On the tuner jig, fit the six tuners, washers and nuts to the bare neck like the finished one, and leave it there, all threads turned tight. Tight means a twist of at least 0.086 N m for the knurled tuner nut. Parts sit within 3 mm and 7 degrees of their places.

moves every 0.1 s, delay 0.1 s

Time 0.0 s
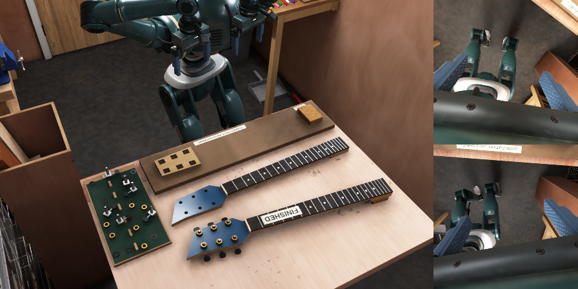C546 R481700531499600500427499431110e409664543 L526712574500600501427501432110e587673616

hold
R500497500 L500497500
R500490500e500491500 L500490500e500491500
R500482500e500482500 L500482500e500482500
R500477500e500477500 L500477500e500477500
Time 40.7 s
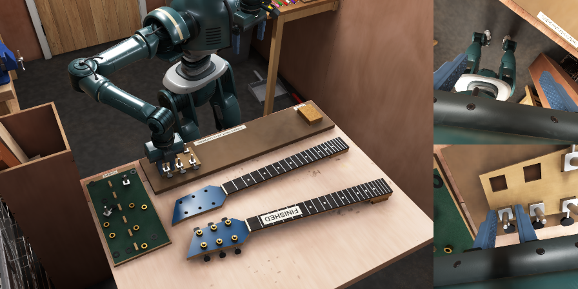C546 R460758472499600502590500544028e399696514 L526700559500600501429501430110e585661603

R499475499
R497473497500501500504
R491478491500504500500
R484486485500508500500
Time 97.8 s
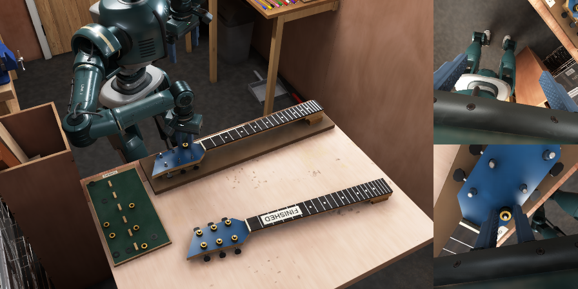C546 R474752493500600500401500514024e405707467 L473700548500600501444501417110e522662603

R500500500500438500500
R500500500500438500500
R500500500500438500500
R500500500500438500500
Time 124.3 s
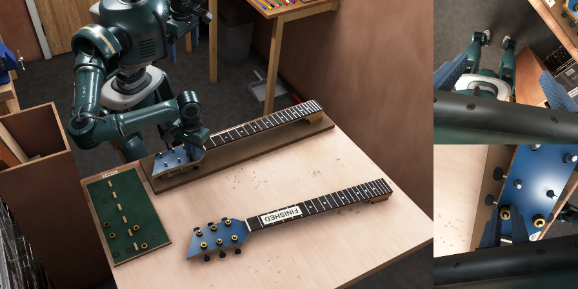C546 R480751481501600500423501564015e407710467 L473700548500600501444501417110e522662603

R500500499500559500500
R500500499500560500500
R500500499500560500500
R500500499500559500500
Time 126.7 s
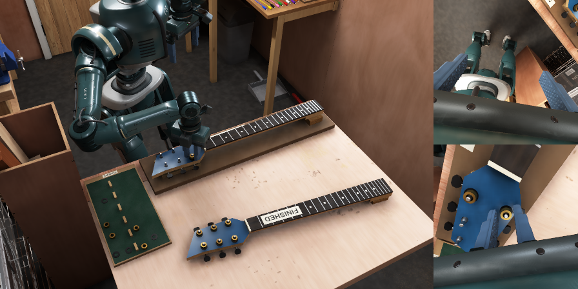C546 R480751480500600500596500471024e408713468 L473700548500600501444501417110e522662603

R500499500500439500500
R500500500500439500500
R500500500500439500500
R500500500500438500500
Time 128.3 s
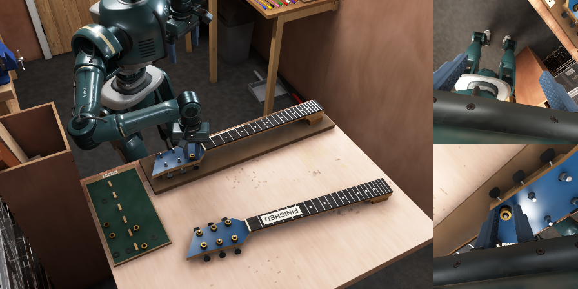C546 R480751481500600500401500488024e408710467 L473700548500600501444501417110e522662603

R500500500500438500500
R500500500500439500500
R500500500500438500500
R500500500500447500486
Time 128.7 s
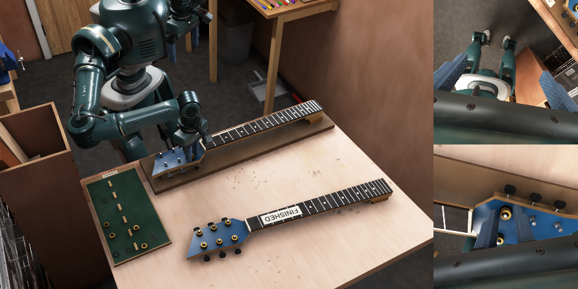C546 R480751481500600500447500415024e407709467 L473700548500600501444501417110e522662603

R500500500500488500500
R500500500500533500500
R500500500500557500500
R500500500500561500500
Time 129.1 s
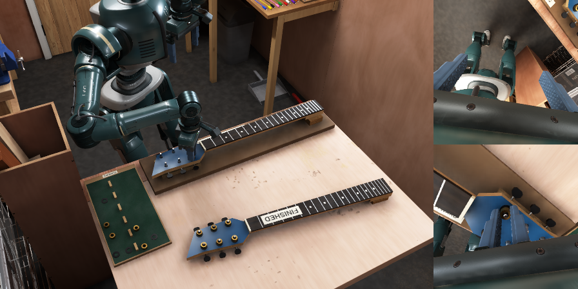C546 R480751481500600500466500406015e407709467 L473700548500600501444501417110e522662603

R500500500500562500494
R500500500500562500500
R500500500500562500504e500499500
R500500500500562500500
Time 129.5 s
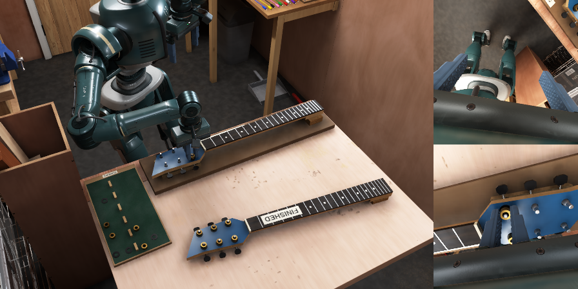C546 R480751481500600500406500467015e408710467 L473700548500600501444501417110e522662603

R500500500500562500500
R500500500500562500500
R500500500500562500500
R500500500500562500500
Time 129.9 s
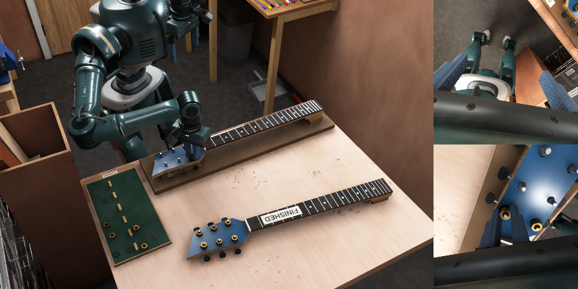C546 R480751481500600500415500553015e408710467 L473700548500600501444501417110e522662603

R500500500500562500500
R500500500500561500500
R500500500500562500500e500499500
R500500500500562500500
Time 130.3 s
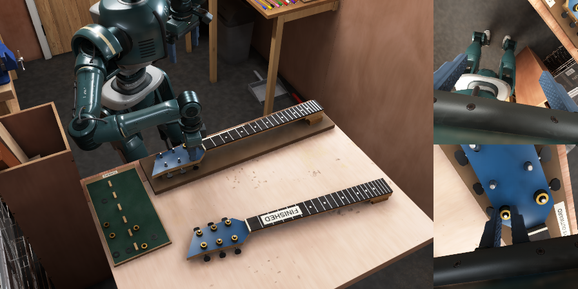C546 R480751481500600500488500599015e408712468 L473700548500600501444501417110e522662603

R500500500500562500500
R500500500500562500500
R500500500500561500500
R500500500500562500500
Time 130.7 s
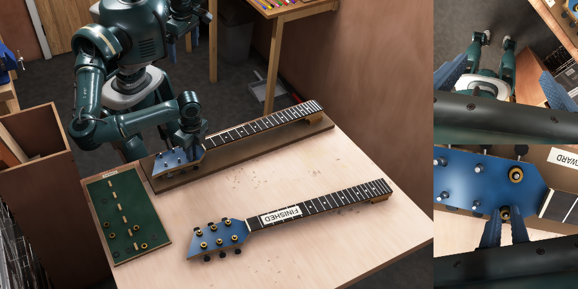C546 R480751480500600500570500572015e408712468 L473700548500600501444501417110e522662603

R500500500500562500500
R500500501500562500500
R500500501500561500500e500500500
R500500501500561500500
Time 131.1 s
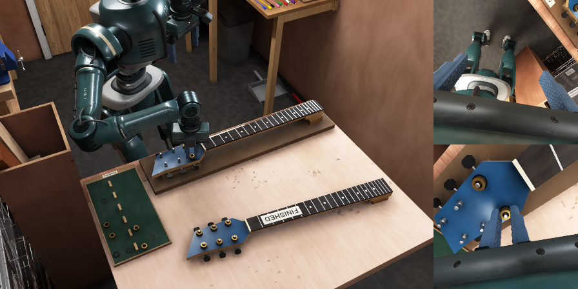C546 R480751480500600500600500491015e408713468 L473700548500600501444501417110e522662603

R500500500501562500500
R500500500501558500500
R500500500500537500500
R501500501500515500500
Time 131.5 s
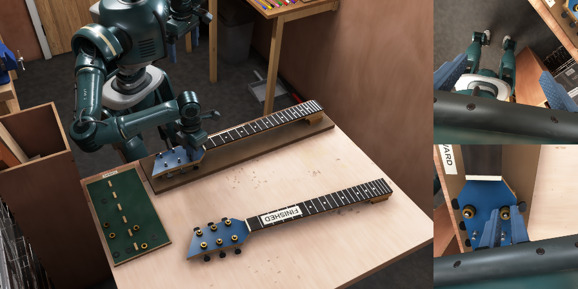C546 R480751480500600500557500418015e408714468 L473700548500600501444501417110e522662603

hold
hold
R500500500500475500510
R500500500500450500509
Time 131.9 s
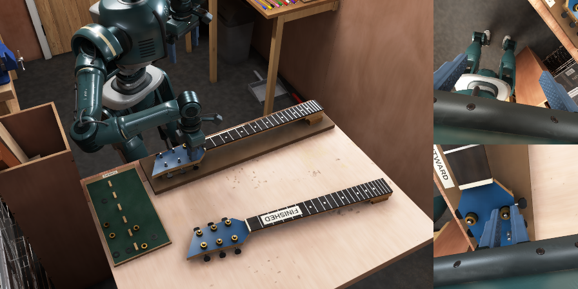C546 R480751480500600500546500411015e408714468 L473700548500600501444501417110e522662603

R500500500500438500500
R500501500500438500500
R500501500500438500500
R500500500501439500500
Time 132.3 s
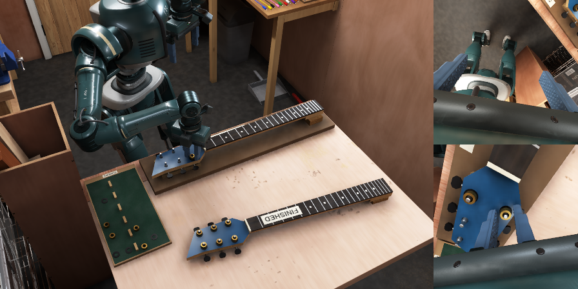C546 R480751481500600500596500470024e408713468 L473700548500600501444501417110e522662603

R500499500501438500500
R500500500500438500500
R500500500500438500500
R500500500500439500500
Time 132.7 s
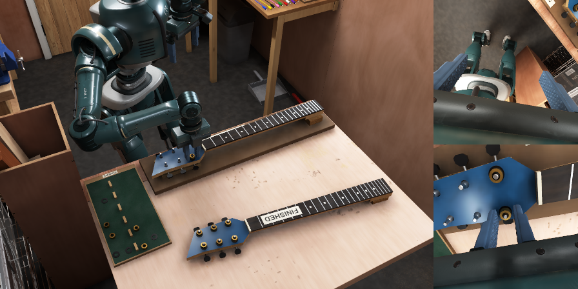C546 R480751481500600501583500556024e408713468 L473700548500600501444501417110e522662603

R500500500500439499500
R500500500500438499500
R500500500500438500500
R500500500500438500500
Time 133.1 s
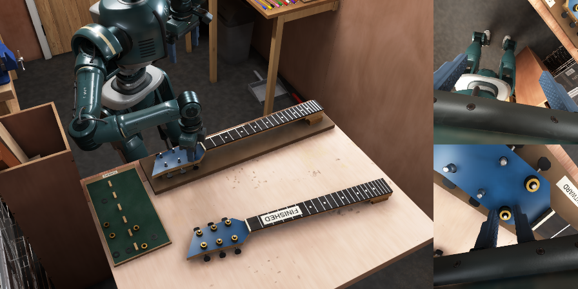C546 R480751481500600500509500600024e408712468 L473700548500600501444501417110e522662603

R500500500500438500500
R500500499500438500500
R500500500500438500500
R500500500500439500500
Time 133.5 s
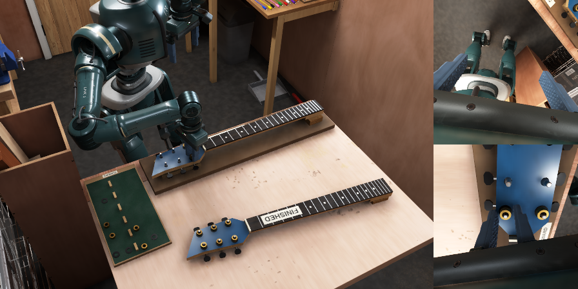C546 R480751481500600500428500569024e408711467 L473700548500600501444501417110e522662603

R500500500500438500500
R500500500500438500500
R500500500500438500500e499494499
R500500500500438500500
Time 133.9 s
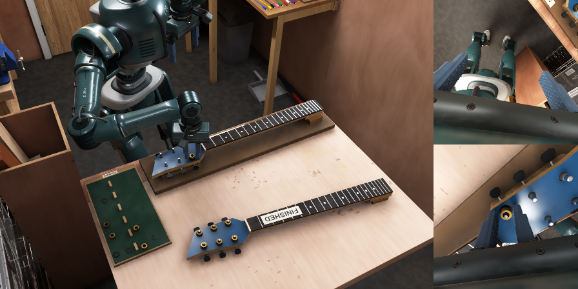C546 R480751481500600500401500488024e408710467 L473700548500600501444501417110e522662603

R500499500500438500500
R500500500500438500500
R500500500500438500500
R500500500500446500486
